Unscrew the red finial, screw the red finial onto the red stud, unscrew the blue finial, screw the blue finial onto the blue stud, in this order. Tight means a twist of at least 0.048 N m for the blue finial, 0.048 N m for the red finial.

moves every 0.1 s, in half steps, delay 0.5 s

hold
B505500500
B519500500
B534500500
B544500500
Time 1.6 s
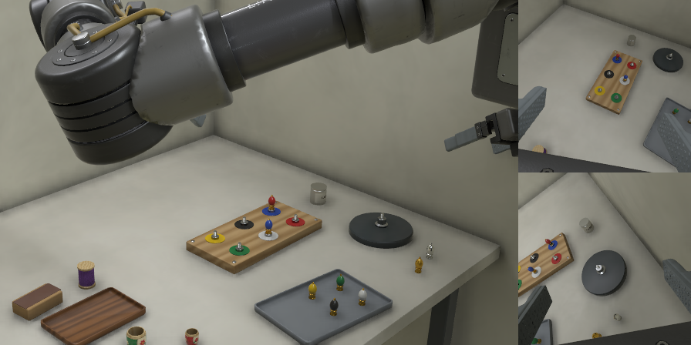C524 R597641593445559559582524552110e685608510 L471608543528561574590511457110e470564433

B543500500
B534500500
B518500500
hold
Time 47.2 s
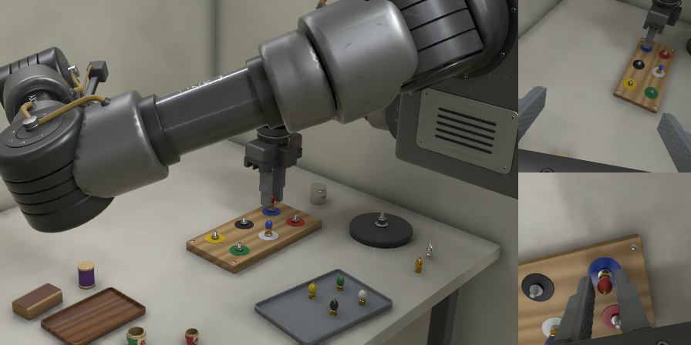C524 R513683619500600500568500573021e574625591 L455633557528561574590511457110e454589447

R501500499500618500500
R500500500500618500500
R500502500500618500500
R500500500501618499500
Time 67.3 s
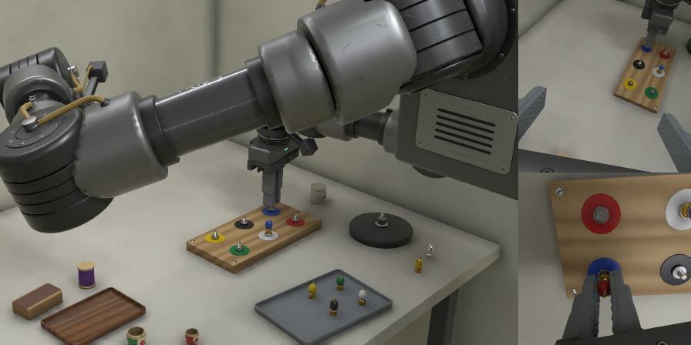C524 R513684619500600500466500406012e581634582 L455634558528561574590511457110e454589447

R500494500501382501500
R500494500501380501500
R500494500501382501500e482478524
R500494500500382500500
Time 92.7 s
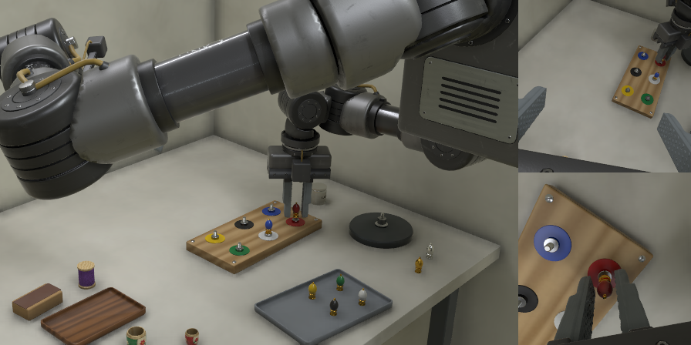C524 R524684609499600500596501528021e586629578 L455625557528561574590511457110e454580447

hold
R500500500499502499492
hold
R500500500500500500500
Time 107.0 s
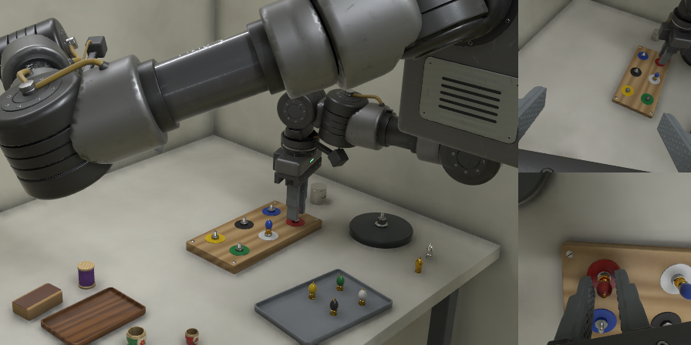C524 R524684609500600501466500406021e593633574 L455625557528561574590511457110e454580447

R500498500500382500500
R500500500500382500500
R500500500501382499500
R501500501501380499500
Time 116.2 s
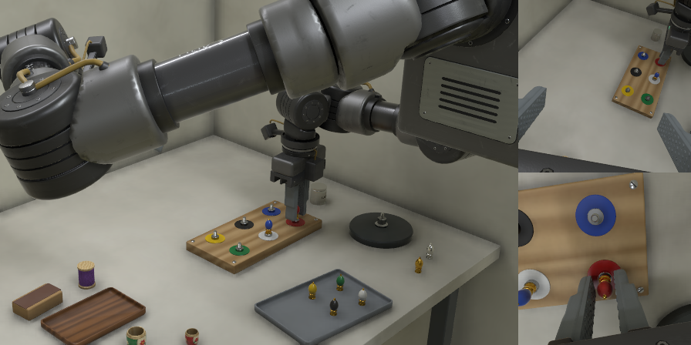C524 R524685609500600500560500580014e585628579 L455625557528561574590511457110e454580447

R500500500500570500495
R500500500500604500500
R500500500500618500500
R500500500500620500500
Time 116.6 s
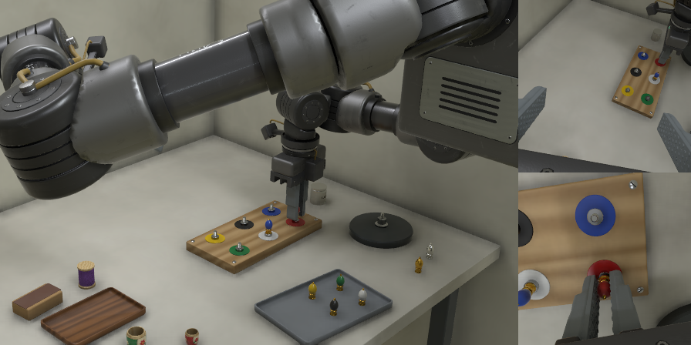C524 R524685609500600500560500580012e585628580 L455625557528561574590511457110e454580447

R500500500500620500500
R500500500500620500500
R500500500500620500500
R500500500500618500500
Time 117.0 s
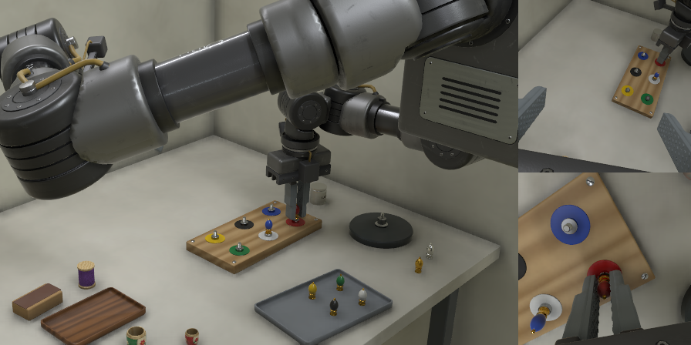C524 R524685609500600500595500531012e588630576 L455625557528561574590511457110e454580447

R500500500499618501500
R500500500499620501500
R500500500500620500500
R500500500500618500500
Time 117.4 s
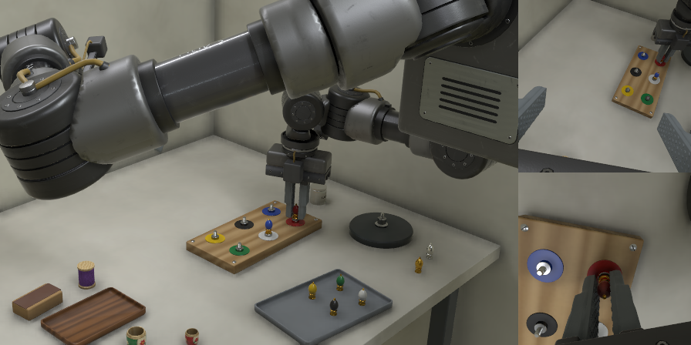C524 R524685609500600500586500449012e591632574 L455625557528561574590511457110e454580447

R500500500500618500500
R500500500500618500500
R500500500500618500500
R500500500499620501500
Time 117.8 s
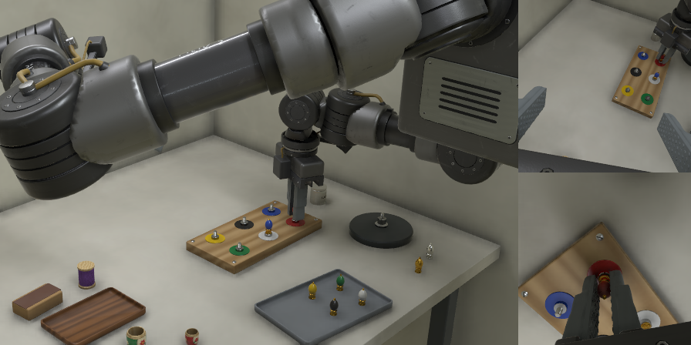C524 R524685609500600500520500402012e593633574 L455625557528561574590511457110e454580447

R500500500499620501500
R500500500500618500500
R500500500500618500500
R500500500500620500500
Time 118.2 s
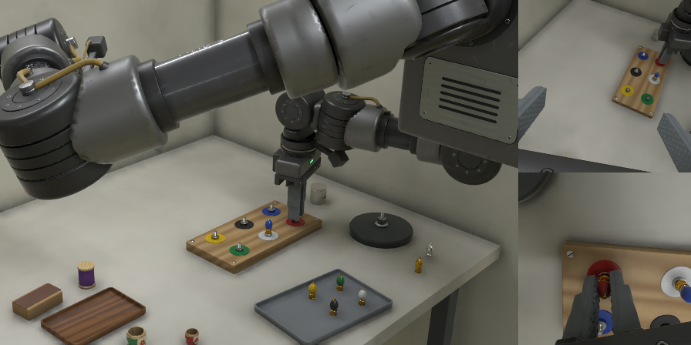C524 R524685609500600501441501419012e593633574 L455625557528561574590511457110e454580447

R500500500500620500500
R500500500500618500500
R500500500500618500500
R500500500500620500500
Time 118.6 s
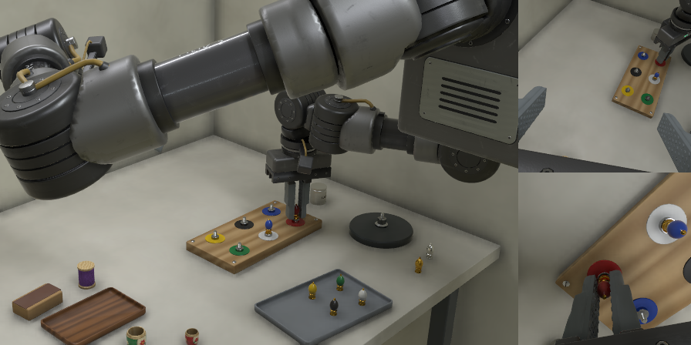C524 R524685609500600500402500479012e592632575 L455625557528561574590511457110e454580447

R500500500500618500500
R500500500500618500500e477488499
R500500500500620500500e486494496
R500500500500594500500
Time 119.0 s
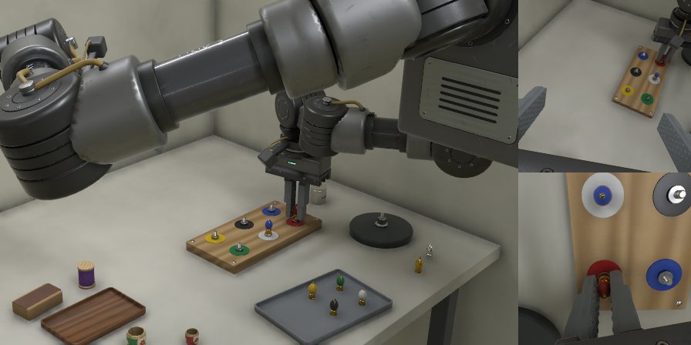C524 R524685609501600500419500559012e589630577 L455625557528561574590511457110e454580447

R500500500500550500500e499500499
hold
hold
hold
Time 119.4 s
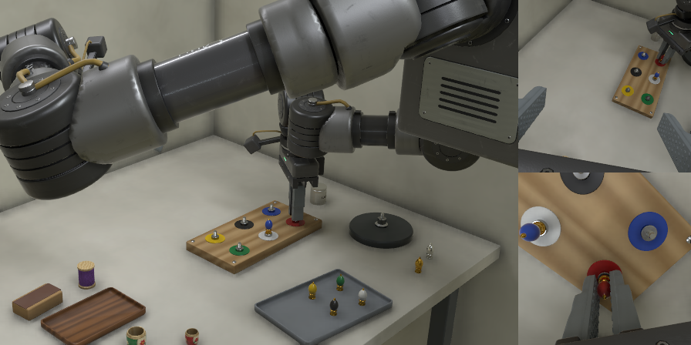C524 R524685609501600499500501600012e583627577 L455625557528561574590511457110e454580447

R500500500500500500510
R500500500500500500509
hold
hold
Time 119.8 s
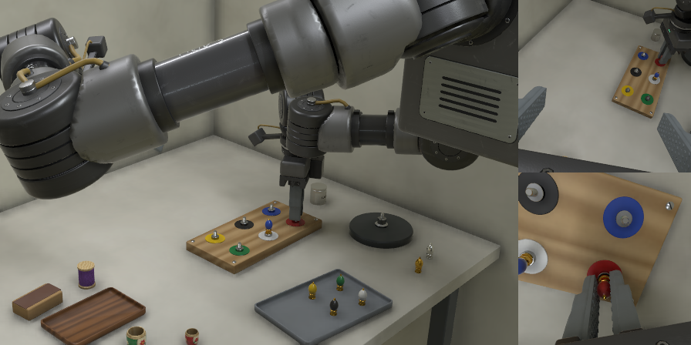C524 R524685609501600499522500597012e583627577 L455625557528561574590511457110e454580447

R500500500500492500500
R500500500500452500500
R500500500500410500500
R503500500500386500500
R501500501500382503500
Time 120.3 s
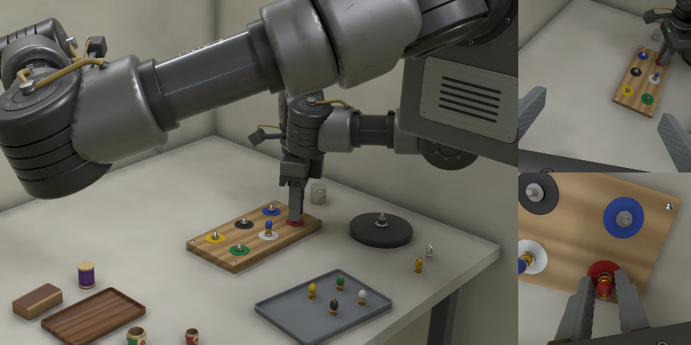C524 R524685609501600499522500597021e583627577 L455625557528561574590511457110e454580447

R501500501499382501500
R500500500500380500500
R500500500500382500500
R501500499500382500500
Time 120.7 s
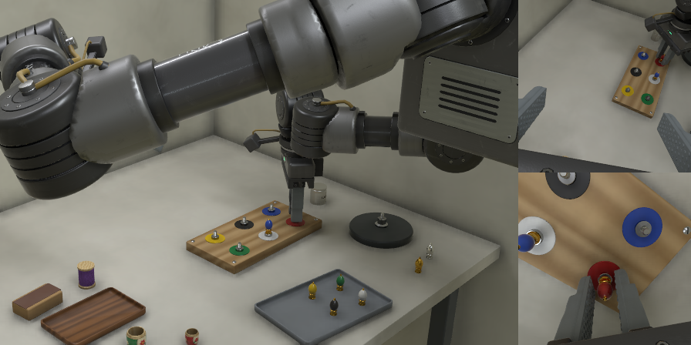C524 R524685609501600500471500596021e587629577 L455625557528561574590511457110e454580447

R500498500499382501500
R500500500499380501500
R500500500499382501500
R499498499500380500500
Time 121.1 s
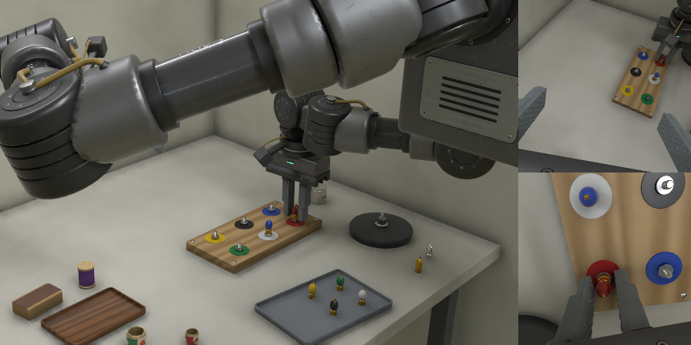C524 R524685609501600500414501552021e590631576 L455625557528561574590511457110e454580447

R500498500500380500500
R500500500500382500500
R500500500500382500500
R500500500500380500500
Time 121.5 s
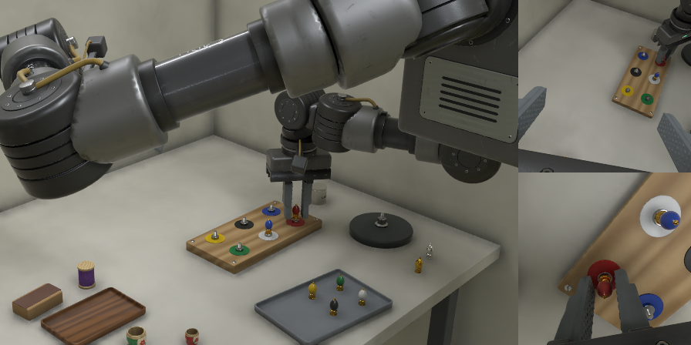C524 R524685609500600500408500462021e593632574 L455625557528561574590511457110e454580447

R500500500500380500500
R500500500500382500500
R500500500500382500500
R500498500500382500500
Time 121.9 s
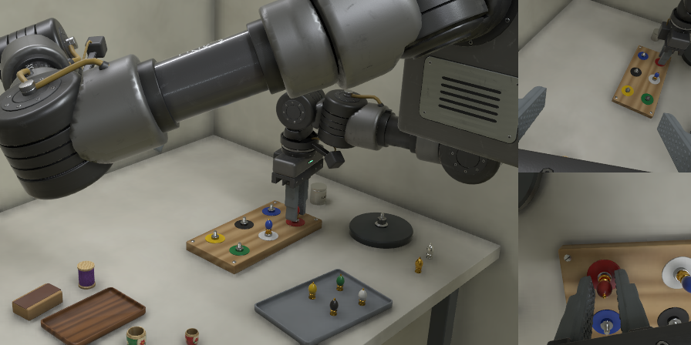C524 R524685609500600500457500410021e593633574 L455625557528561574590511457110e454580447

R500498500500380500500
R500500500499380499500
R500500500499382499500
R500500500500382500500
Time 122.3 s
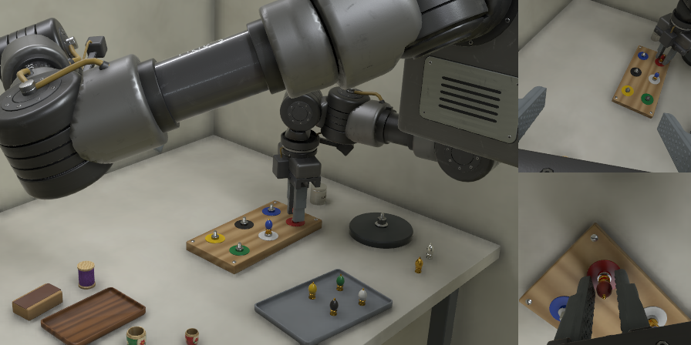C524 R524685609500600501548501412021e592632574 L455625557528561574590511457110e454580447

R503500500500382500500
R501498501500380500500
R501498501499380499500e488492511
R500500500499390499500e497500500
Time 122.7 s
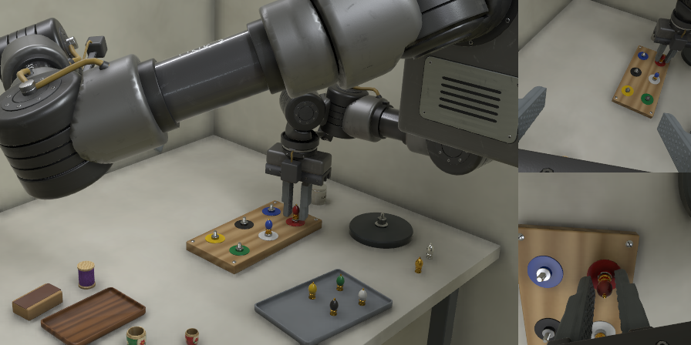C524 R524685609500600500597500477021e588630577 L455625557528561574590511457110e454580447

R500502497500428500500
hold
R501498501500494500500
R501500501500500500492
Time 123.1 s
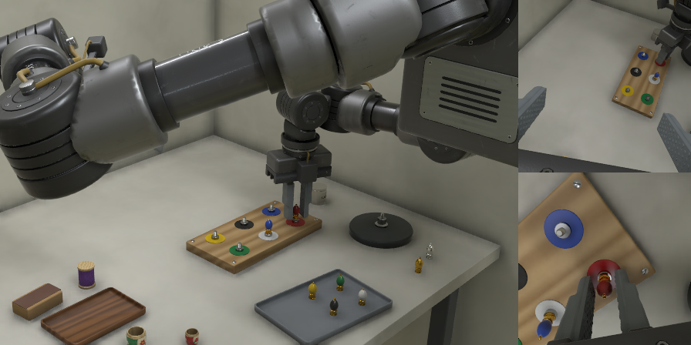C524 R524685609500600500582500557021e585627580 L455625557528561574590511457110e454580447

R500500500
hold
hold
R500500500500500500494
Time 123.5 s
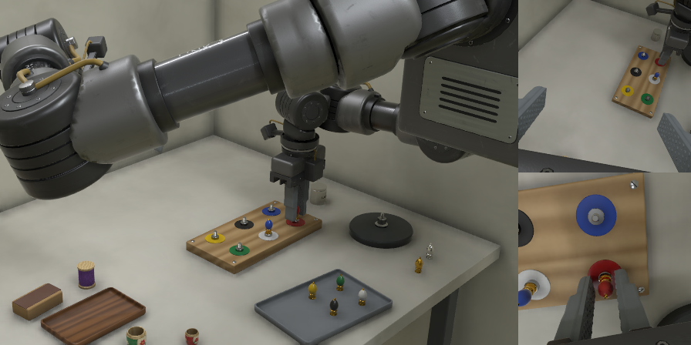C524 R524685609500600500560500580021e585627580 L455625557528561574590511457110e454580447

hold
R500500500500508500500
R500500500500546500500
R500500500500588500495
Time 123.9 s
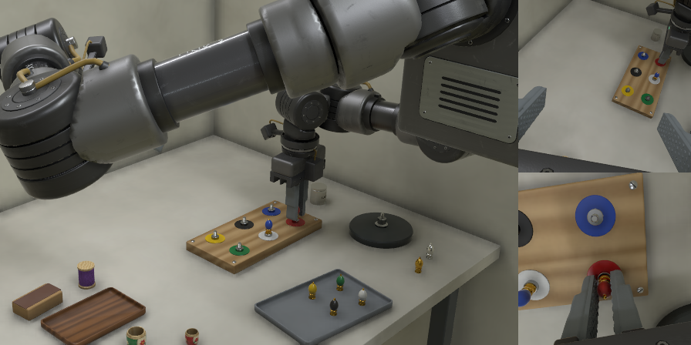C524 R524685609500600500560500580014e585627580 L455625557528561574590511457110e454580447

R500500500499614501500
R500500500499620501500
R500500500500620500500
R500500500500620500500
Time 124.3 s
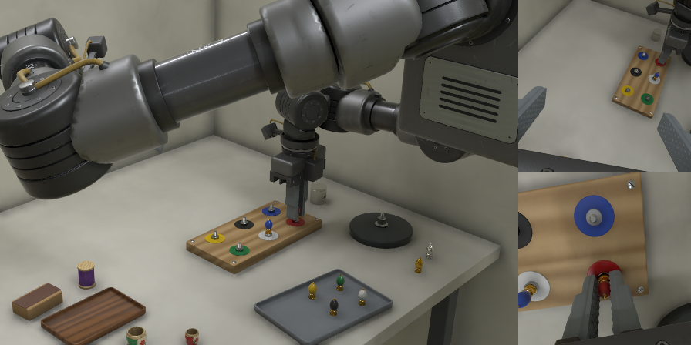C524 R524685609500600500569500572012e586628579 L455625557528561574590511457110e454580447

R500500500500620500500
R500500500500618500500
R500500500500620500500
R500500500500620500500
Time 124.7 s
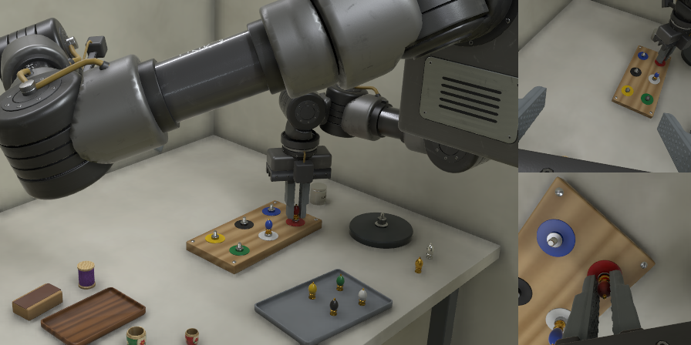C524 R524685609500600500599500511012e588630576 L455625557528561574590511457110e454580447

R500500500500618500500
R500500500499618501500
R500500500499618501500
R500500500500618500500
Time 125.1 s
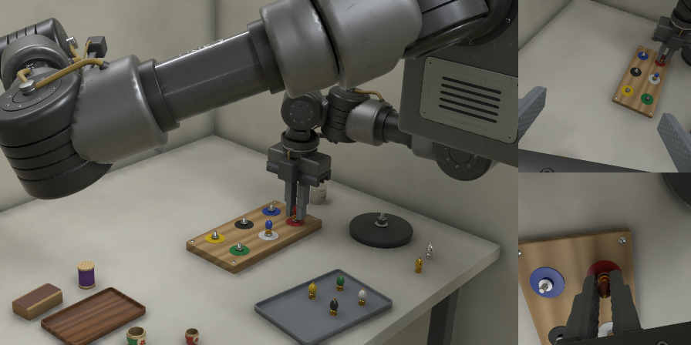C524 R524685609500600500566500425012e592632574 L455625557528561574590511457110e454580447

R500500500500618500500
R500500500500618500500
R500500500500620500500
R500500500500618500500
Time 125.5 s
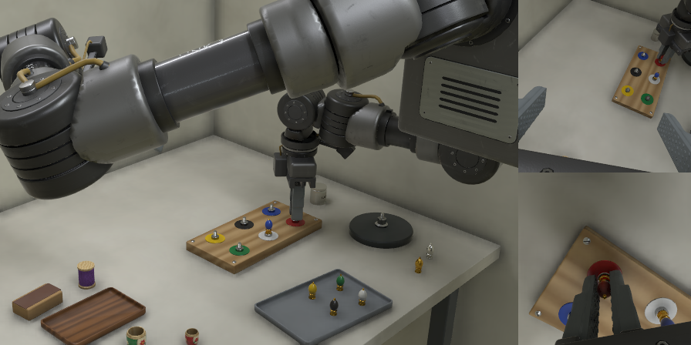C524 R524685609500600500499500400012e593633574 L455625557528561574590511457110e454580447

R500500500500618500500
R500500500500618500500
R500500500500620500500
R500500500500620500500
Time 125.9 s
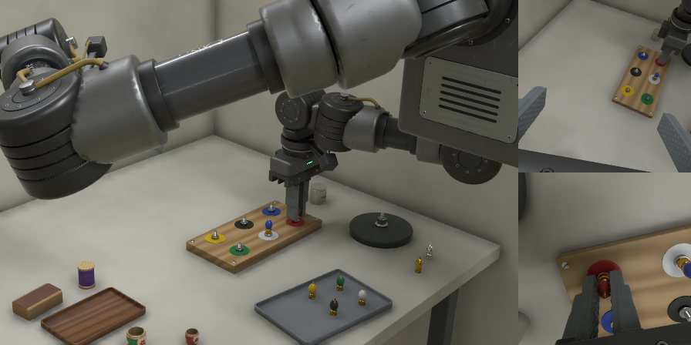C524 R524685609500600500425500434012e593633574 L455625557528561574590511457110e454580447

R500500500500618500500
R500500500500618500500
R500500500500618500500
R500500500501618501500
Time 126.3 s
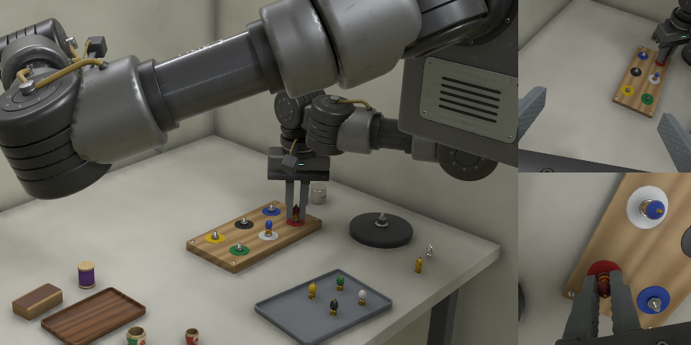C524 R524685609501600500402501522012e590631576 L455625557528561574590511457110e454580447

R500500500501620501500e482492497
R500500500500612500500e493498498
R500500500500572500500
R500500500500530500500
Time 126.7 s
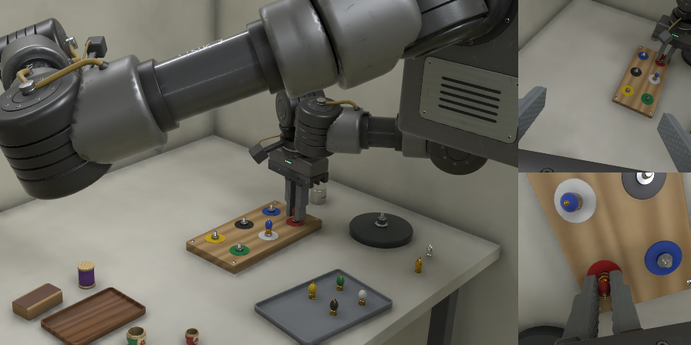C524 R524685609501600500450501587012e586628577 L455625557528561574590511457110e454580447

hold
hold
R500500500500498500510
R500500500500500500509
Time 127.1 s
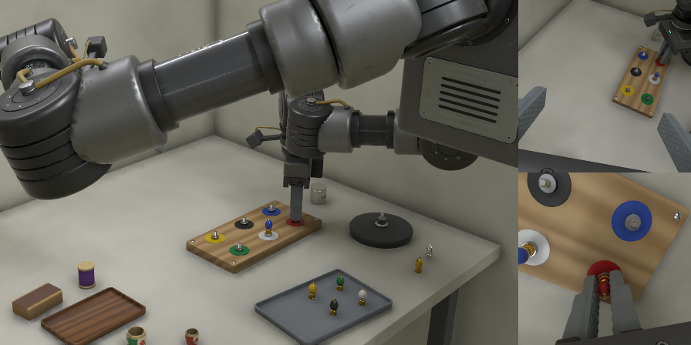C524 R524685609500600500520500598012e583627577 L455625557528561574590511457110e454580447

R500500500500500500500
hold
R500500500500492500500
R500500500500454500500
R503500500500410500500
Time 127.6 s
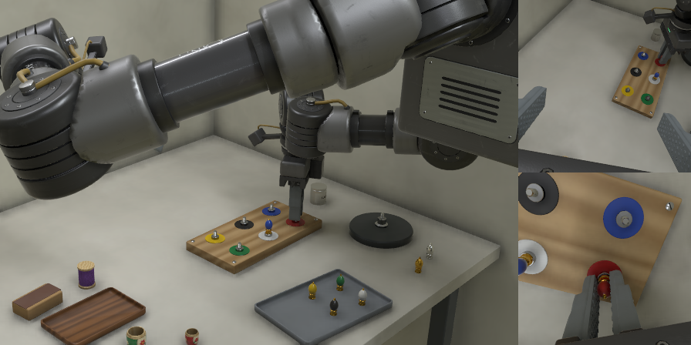C524 R524685609500600500522500598012e583627577 L455625557528561574590511457110e454580447

R503500500500386500500
R500500500500380500500
R500500500500380500500
R500500500499380501500
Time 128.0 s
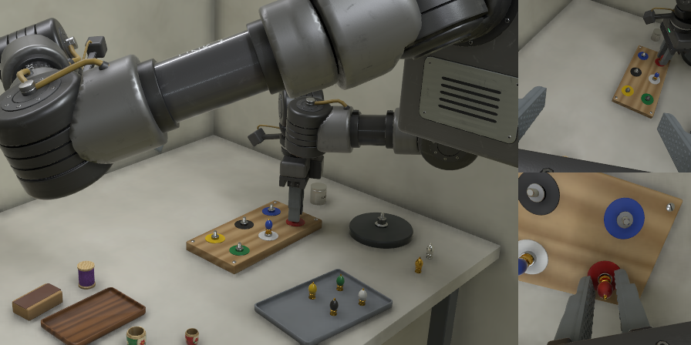C524 R524685609500600500521500598021e583627577 L455625557528561574590511457110e454580447

R500500500499380501500
R500500500499382501500
R500500500500382500500
R500500500500382500500
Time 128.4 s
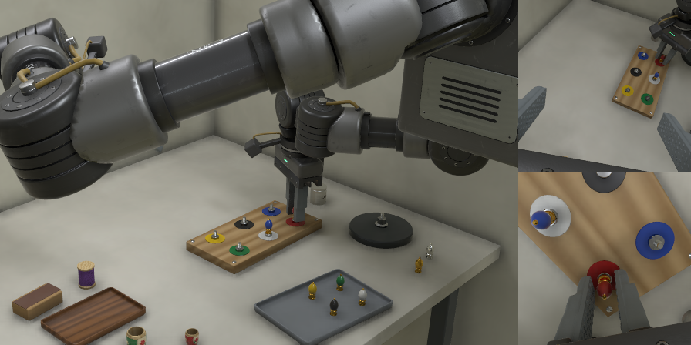C524 R524685609501600500452500588021e588630577 L455625557528561574590511457110e454580447

R500500500500380500500
R500498500500382500500
R500500500500382500500
R500500500499382501500
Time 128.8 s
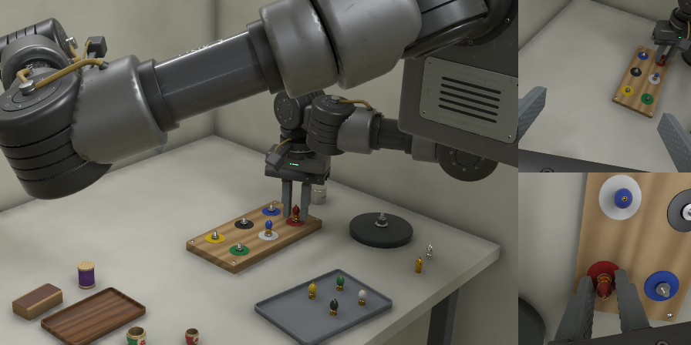C524 R524685609500600500401500513021e592632575 L455625557528561574590511457110e454580447

R500500500499382501500
R500500500500382500500
R501500499500382500500
R500500500500380500500
